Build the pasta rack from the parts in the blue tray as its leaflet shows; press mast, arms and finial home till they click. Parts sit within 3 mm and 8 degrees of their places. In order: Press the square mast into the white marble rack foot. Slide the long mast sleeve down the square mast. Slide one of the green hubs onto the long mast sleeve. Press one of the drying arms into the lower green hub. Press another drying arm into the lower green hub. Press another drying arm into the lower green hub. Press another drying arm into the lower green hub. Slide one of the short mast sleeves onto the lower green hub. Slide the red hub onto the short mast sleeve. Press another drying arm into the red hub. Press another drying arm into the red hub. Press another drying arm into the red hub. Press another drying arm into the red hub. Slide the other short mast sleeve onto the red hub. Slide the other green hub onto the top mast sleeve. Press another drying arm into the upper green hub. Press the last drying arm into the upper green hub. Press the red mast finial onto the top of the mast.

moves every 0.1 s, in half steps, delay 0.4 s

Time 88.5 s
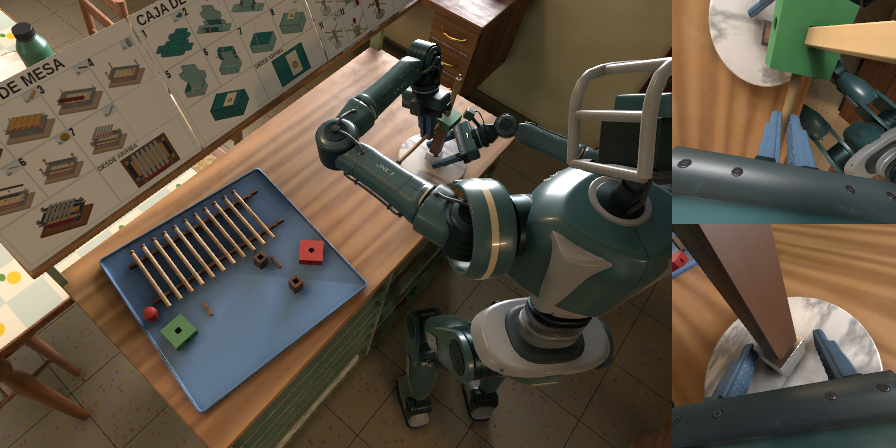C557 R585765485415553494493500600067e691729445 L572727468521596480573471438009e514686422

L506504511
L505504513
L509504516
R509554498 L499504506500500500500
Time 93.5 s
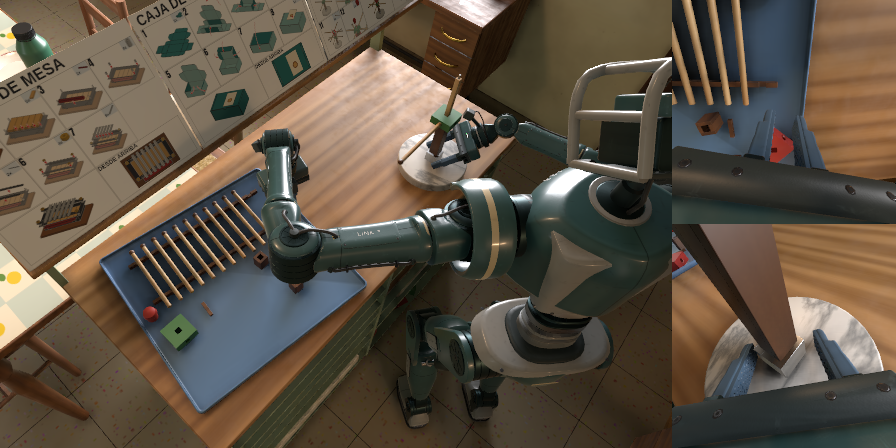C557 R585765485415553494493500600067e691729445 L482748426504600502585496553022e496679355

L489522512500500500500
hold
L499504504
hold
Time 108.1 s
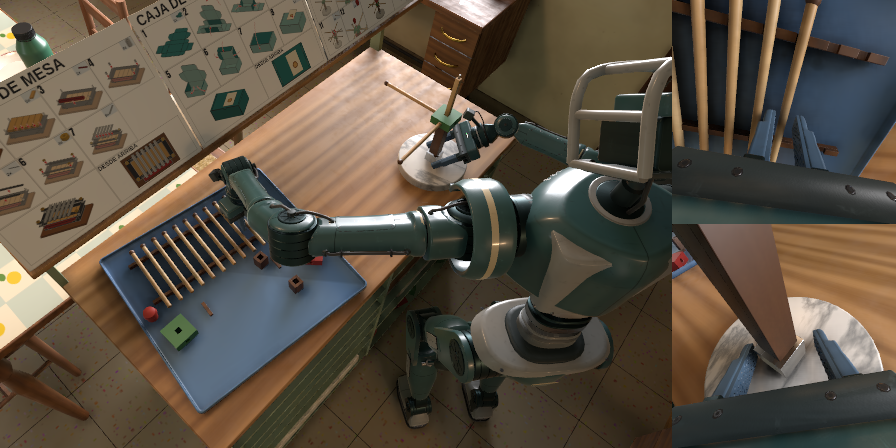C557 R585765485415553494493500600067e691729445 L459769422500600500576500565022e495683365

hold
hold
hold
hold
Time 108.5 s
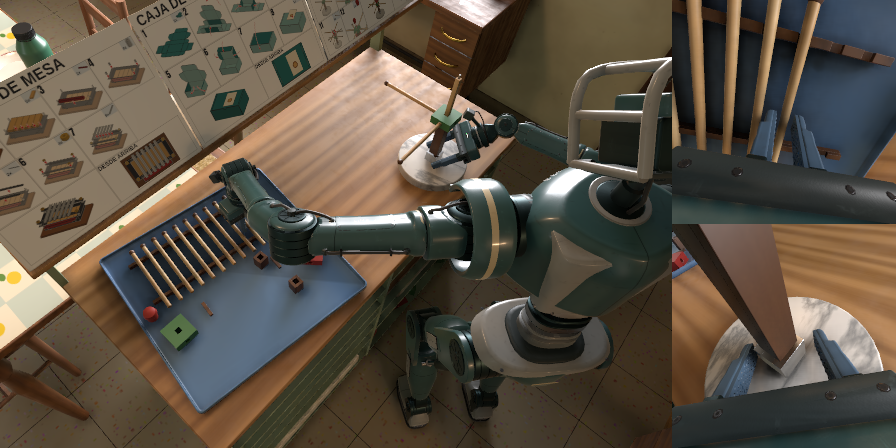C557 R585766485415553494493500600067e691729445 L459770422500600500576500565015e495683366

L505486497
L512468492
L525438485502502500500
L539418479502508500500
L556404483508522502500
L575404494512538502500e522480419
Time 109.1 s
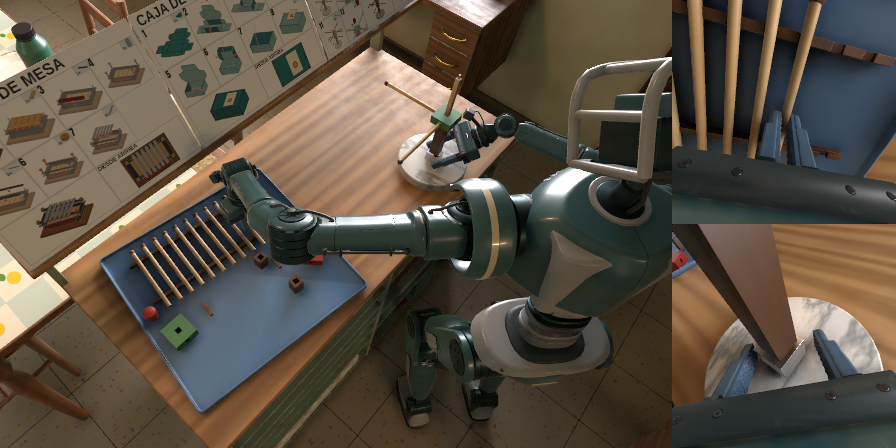C557 R584765485415553494493500600067e691729445 L459769422500600500576500565009e495683365

L591412506516554503500e525486425
L603420514518566502500e522496443
L614434523514572501500
L620446532509572498500
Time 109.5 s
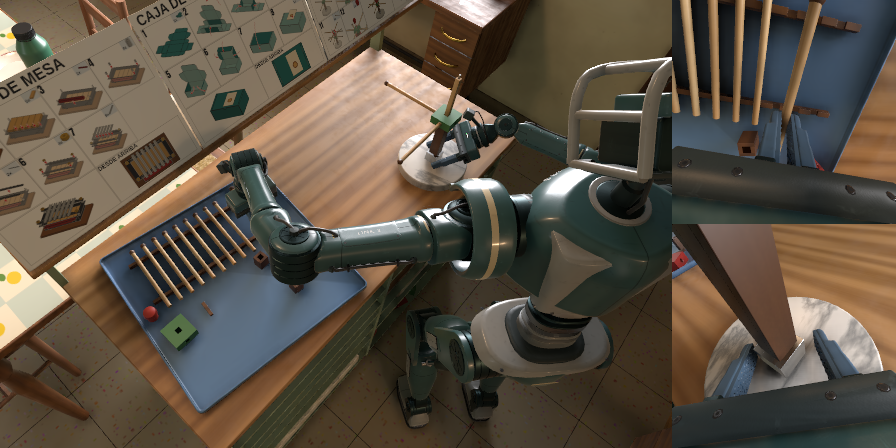C557 R585766485415553494493500600067e691729445 L467753418499600503580499560009e497677352

L625458537502574498500
L627462540500574498500
L627464540500574500500
L625464539500574500500
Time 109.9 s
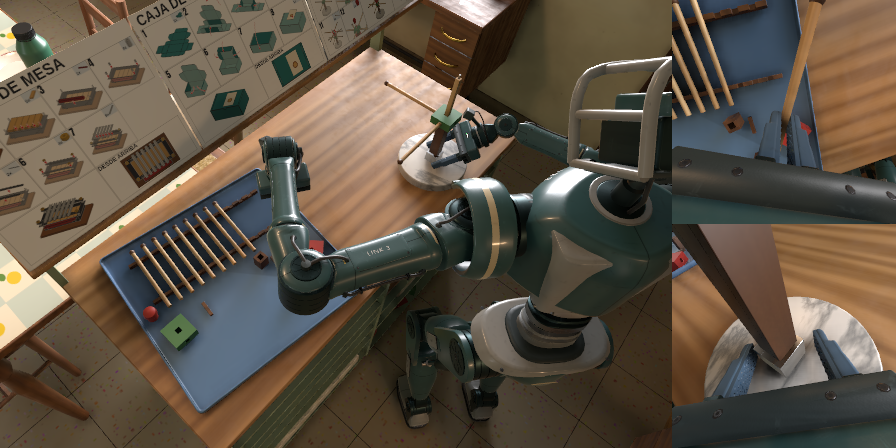C557 R585766485415553494493500600067e691729445 L488735420500599515598497520009e501675339

L627464540500574500500
L627464540498572500500
L625464539498572500500
L623466539500572500500
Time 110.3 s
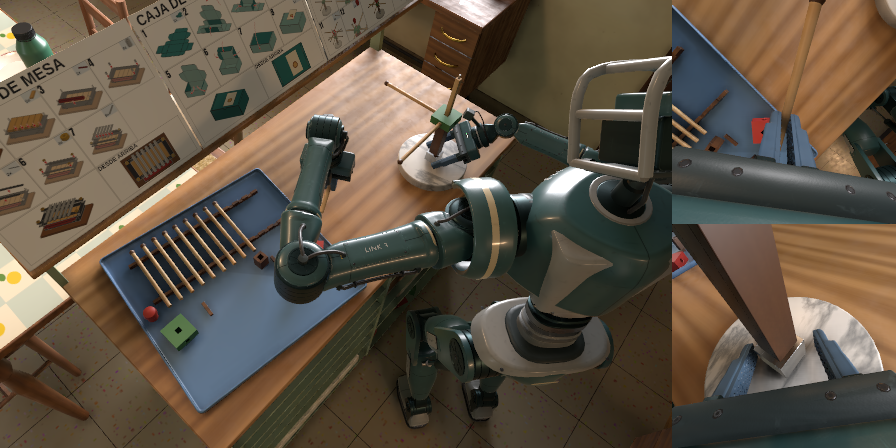C557 R584766485415553494493500600067e691729445 L511727426507599515597497475009e498676346

L623470539500572500500e511508649
L623476539500572500500e528500655
L622486543500572502500e548498658
L626498545499572504500e567500656
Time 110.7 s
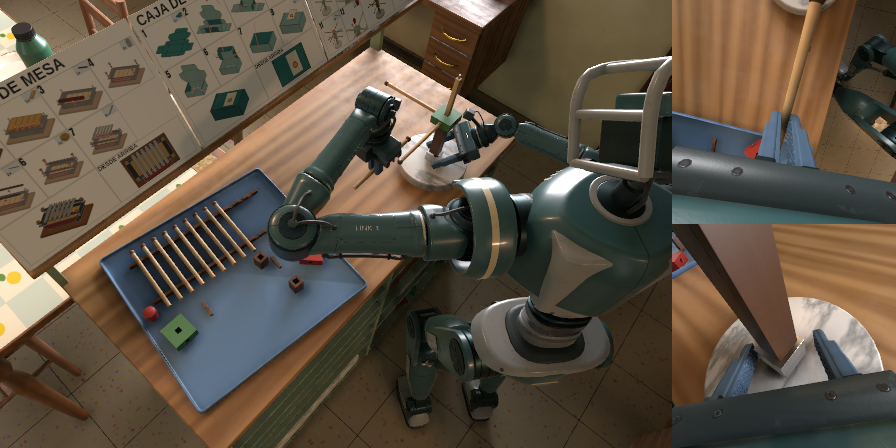C557 R584766485415553494493500600067e691729445 L537719433512599509571498430009e494680369

L623514549501570506500e587502648
L620526551503568507500e597504629
L616540552504566509500
L612548553506562509500
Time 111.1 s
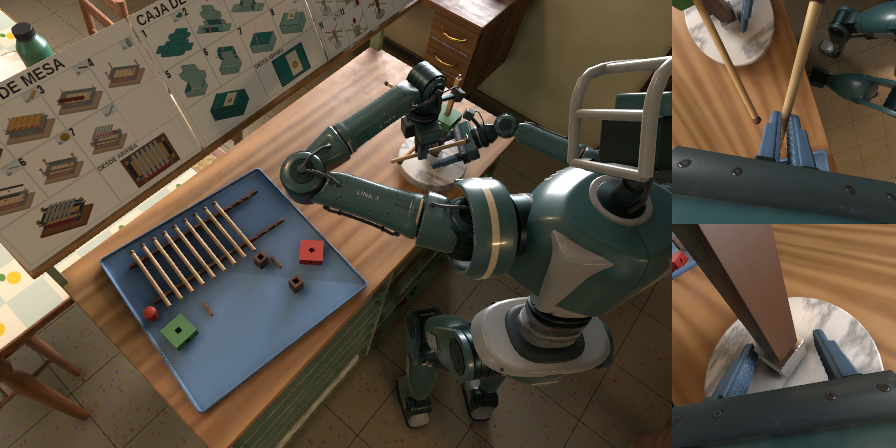C557 R584766485415553494493500600067e691729445 L566713442514599502520499402009e500681400

L602550549507556507500
L587546546507550505500
L554536547505538503500
L521526549504524503500
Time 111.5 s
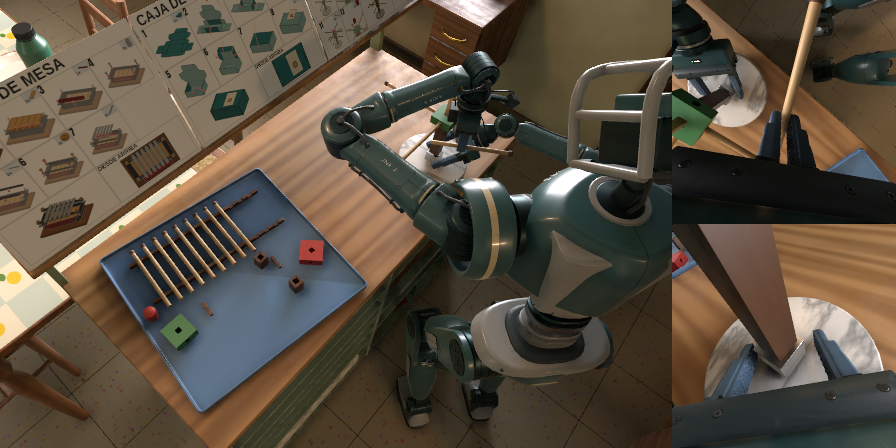C557 R584766485415553494493500600067e691729445 L588716450509600497477499403009e520682428

L489514545502512500500
L475508536
L477504524
hold
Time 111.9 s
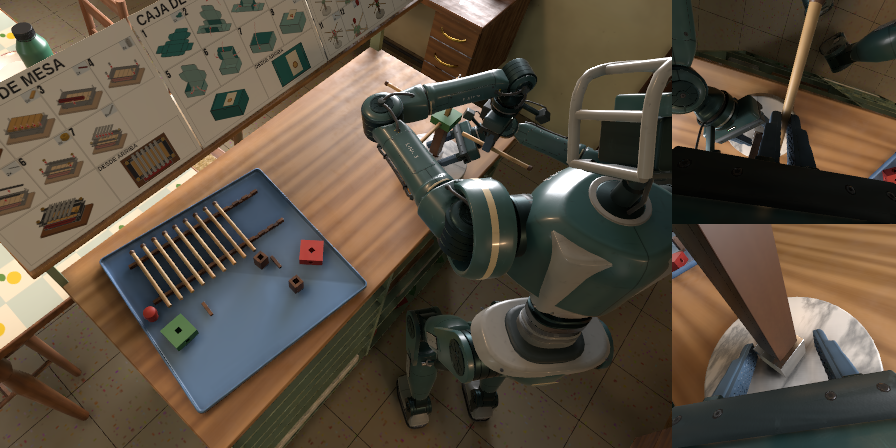C557 R585766485415553494493500600067e691729445 L609726460501600499439500421009e539684441

hold
hold
L497504505
L495504507500498500500
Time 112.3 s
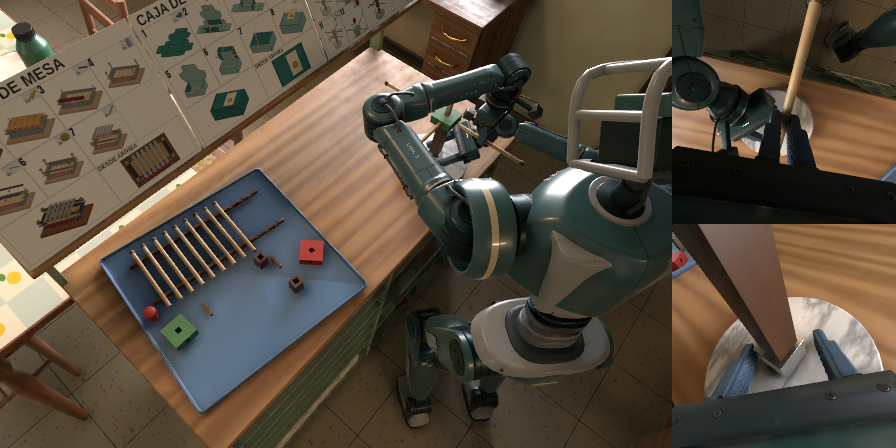C557 R584766485415553494493500600067e691729445 L607727467500600500435501424009e538685440

L490504510
L490504510
L489504512
L490504510
L489502512
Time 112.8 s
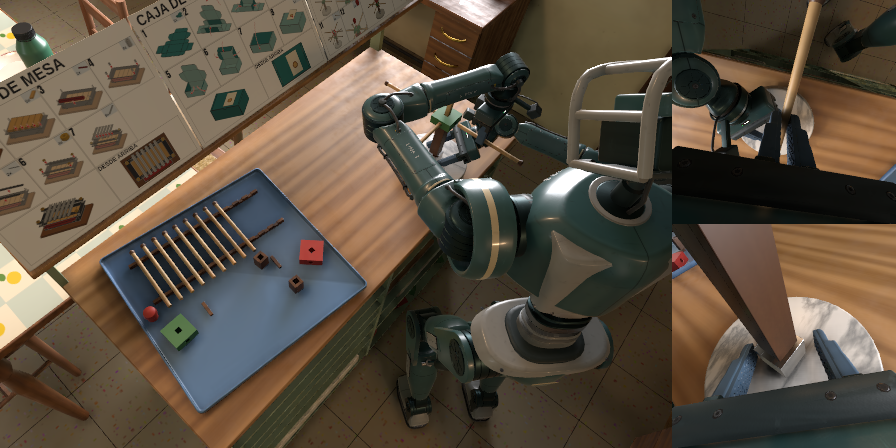C557 R585766485415553494493500600067e691729445 L606727467500600501435501424009e538685440

L489502514
L484502517
L497504505500500500500
L497504505502500502500
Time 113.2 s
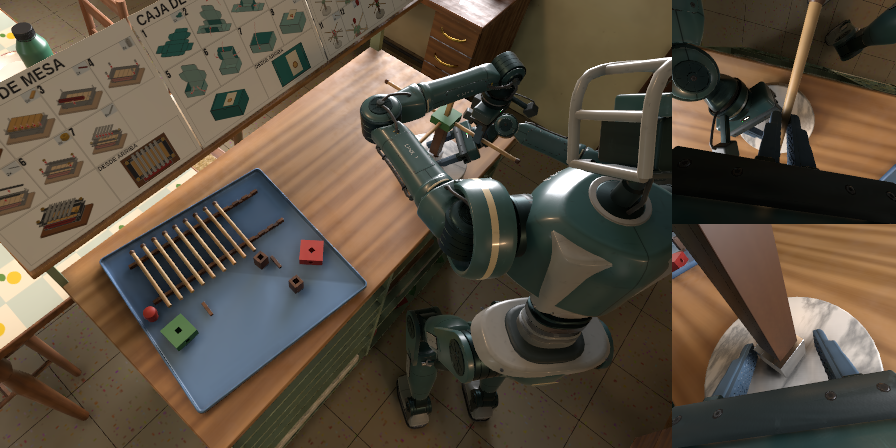C557 R585766485415553494493500600067e691729445 L605727468501600500435501424009e537685440

L497504505502500502500
hold
hold
hold
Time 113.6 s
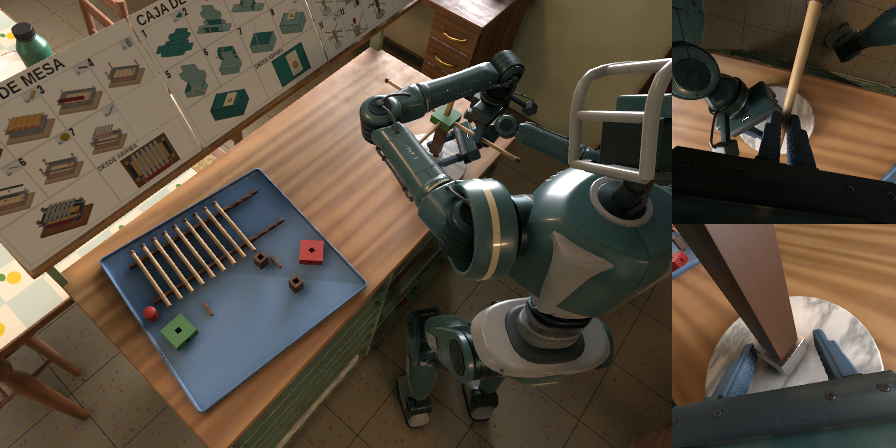C557 R585766485415553494493500600067e691729445 L605727468502600499435501424009e536685440

L489502512502498502500
L485502515
L484502517
L487502516
L492504509
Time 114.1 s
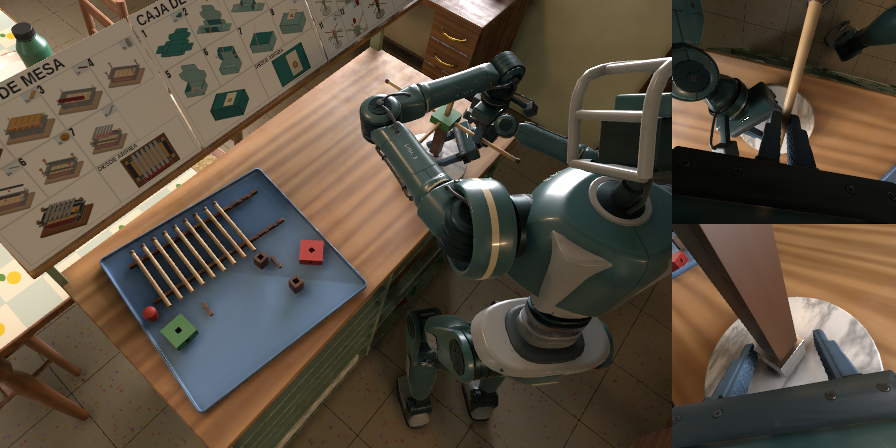C557 R585766485415553494493500600067e691729445 L605727468501600500435501424009e537685440

L500504502
L500504502
hold
hold
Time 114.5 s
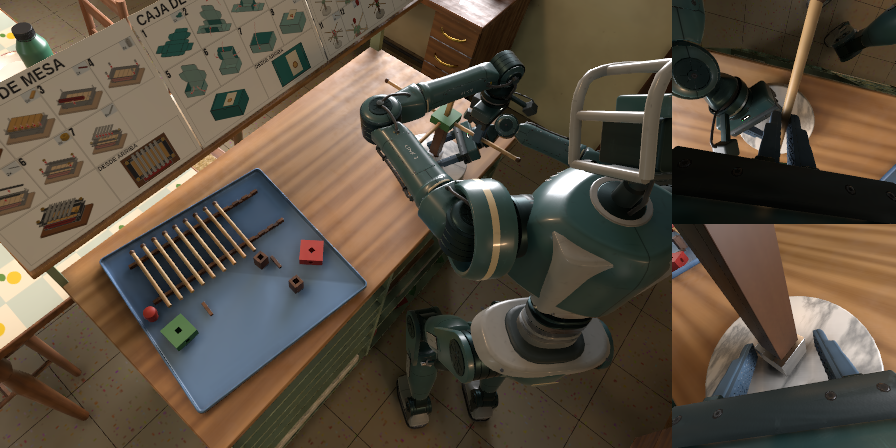C557 R585766485415553494493500600067e691729445 L604727469501600500435501424009e536685440

hold
hold
L501502504
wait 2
L499504504
hold
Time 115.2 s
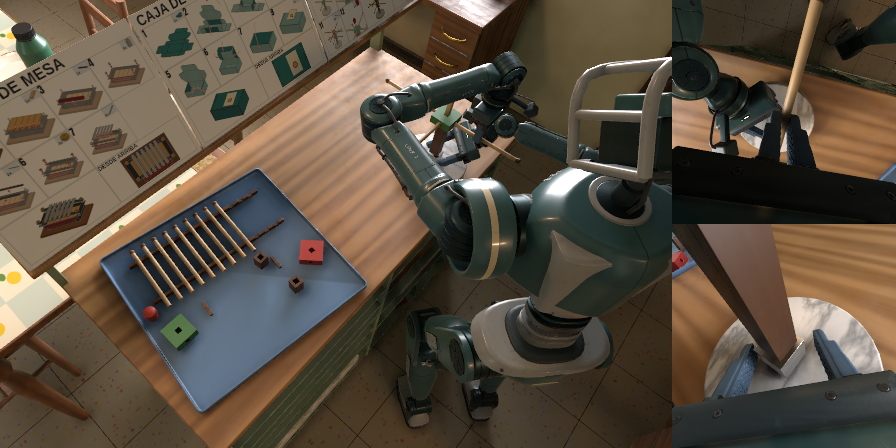C557 R584766485415553494493500600067e691729445 L604727468500600501436501423009e537685440

hold
L500502502
L502502498498502500500
hold
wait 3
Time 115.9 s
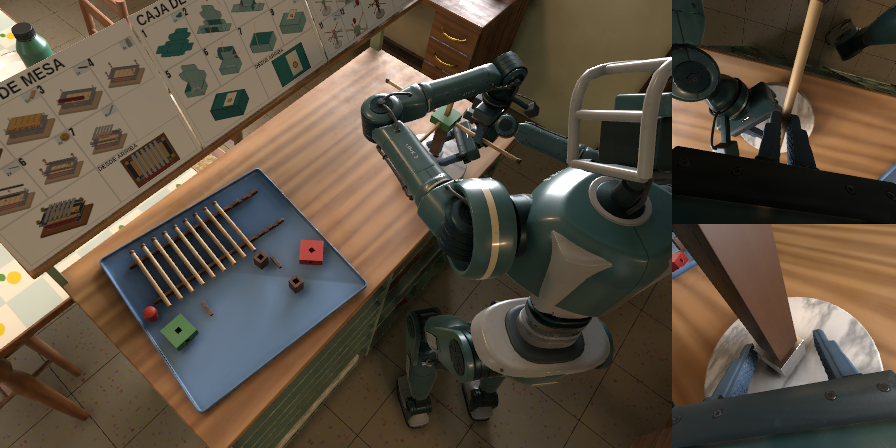C557 R585766485415553494493500600067e691729445 L605727468500600501436501423009e537685440

hold
L497504505
hold
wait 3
L497502504502498502500
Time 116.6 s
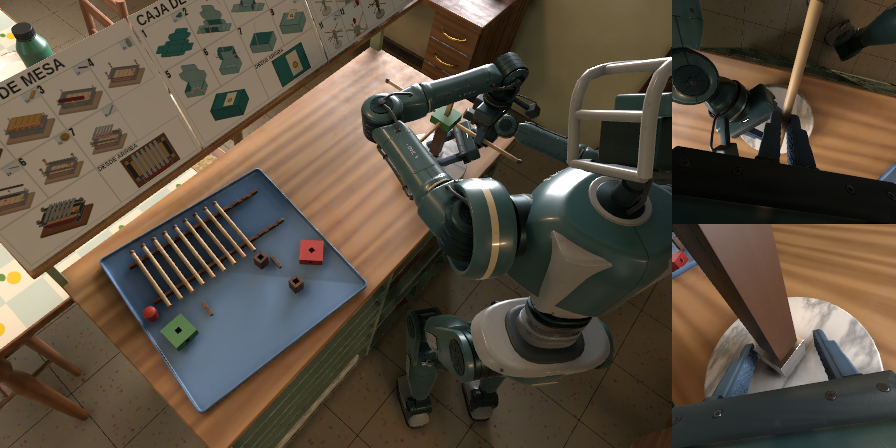C557 R585766485415553494493500600067e691729445 L605727468500600501435500424009e537685440

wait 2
L497502505
L494502509
L492502511
L489504512
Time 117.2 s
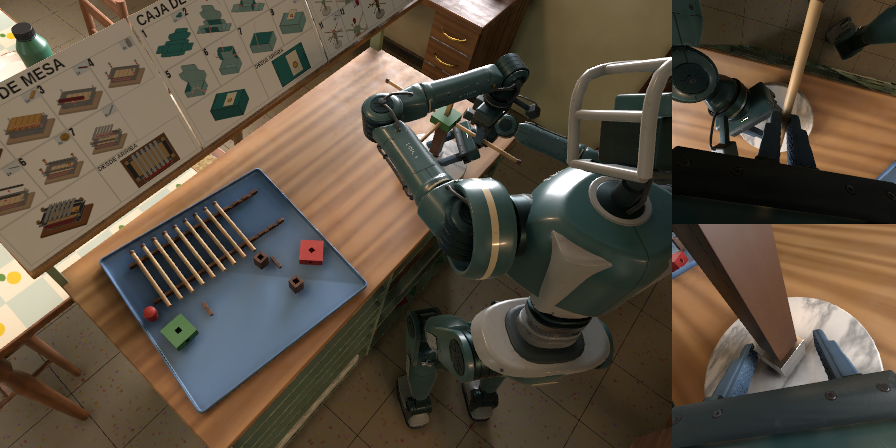C557 R585766485415553494493500600067e691729445 L605727468499600502436500423009e538684440

L489504512
L489504512
hold
hold
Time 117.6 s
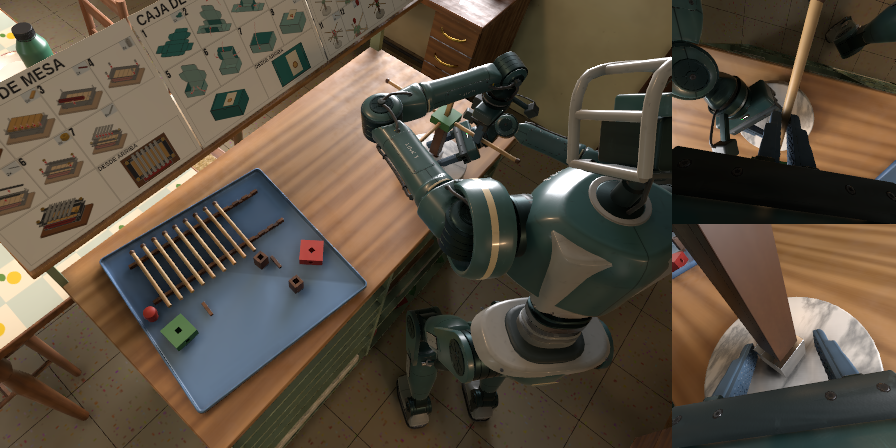C557 R585766485415553494493500600067e691729445 L604727468499600501436500423009e537684440

hold
L497502505
L495502507
L492502509
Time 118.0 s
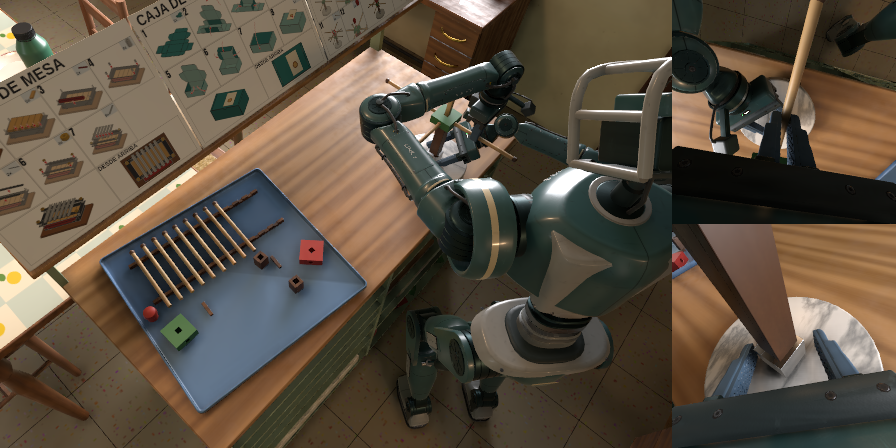C557 R585766485415553494493500600067e691729445 L603727470499600501436500423009e536684440

L492504511
L492504511
L492504511
L490502510
L487504514
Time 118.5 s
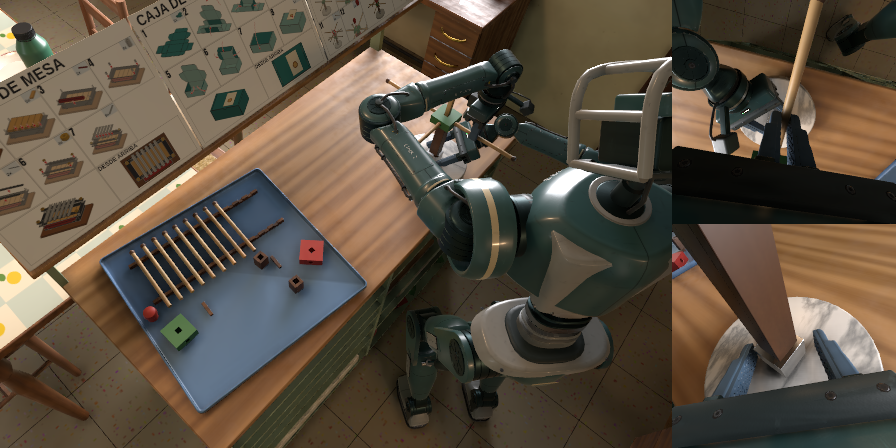C557 R585766485415553494493500600067e691729445 L602727470499600501436500423009e536684439

L485504515
L497504505500500500500
hold
hold
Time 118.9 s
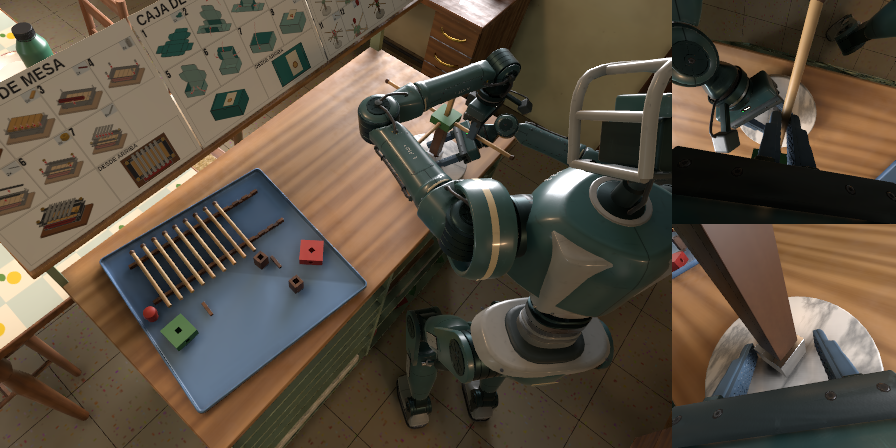C557 R585766485415553494493500600067e691729445 L601727471499600501435500424009e535684439

hold
hold
hold
L492504511500498502500
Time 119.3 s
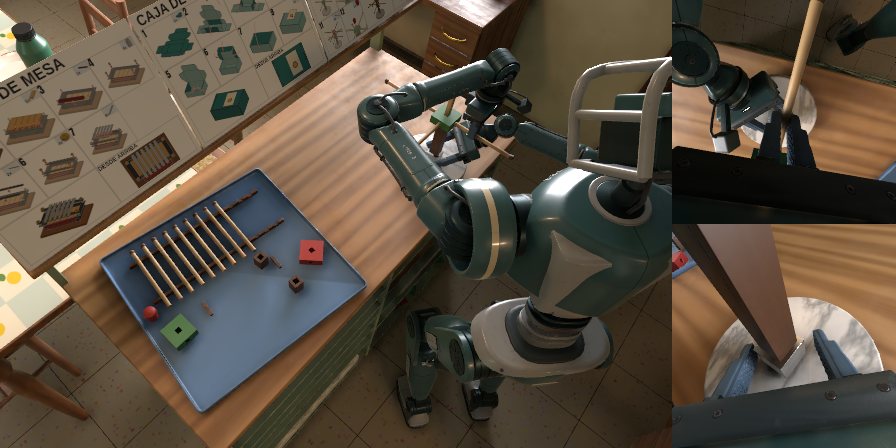C557 R584766485415553494493500600067e691729445 L601727471499600501435501424009e535684439

L487504514
L485504515
L487504514
L494504509
L500504502
L502504500
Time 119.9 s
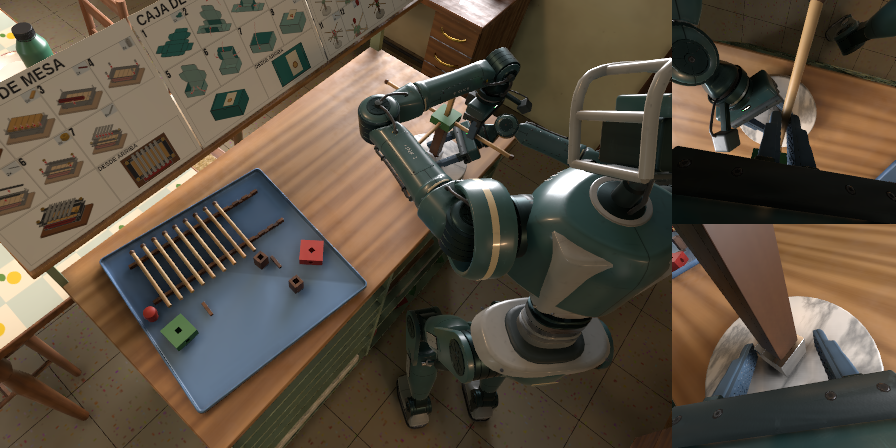C557 R585766485415553494493500600067e691729445 L601727471499600501435500424009e535684439

hold
L500502502
hold
L499502504500500500513
